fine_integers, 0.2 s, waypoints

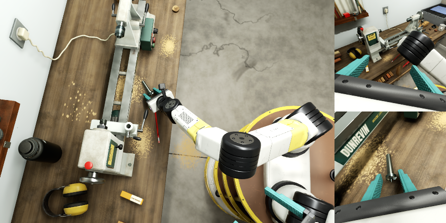R 687 -281 21, 47 -48 -74, -76 -65 -6, 43. L 345 145 505, 67 -46 -58, -67 -72 -20, 110. Camera 565 103 1176, 3 -26 -97, -99 -12 0
68709,-28078,2129,24607,-11643,9882,4307,34507,14534,50507,24204,-10977,13393,11000

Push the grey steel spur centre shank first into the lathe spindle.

68683,-28083,2147,24628,-11691,9943,307,34521,14562,50503,24205,-10987,13402,11000
